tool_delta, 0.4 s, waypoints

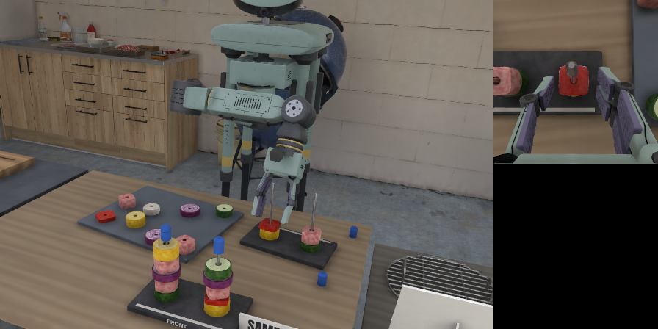R 81 460 909, -22 88 -43, -89 0 46, 56. Base. Camera 526, 2 35 94, 100 -5 0

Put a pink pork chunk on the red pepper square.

R481572468494508510497 B500500500
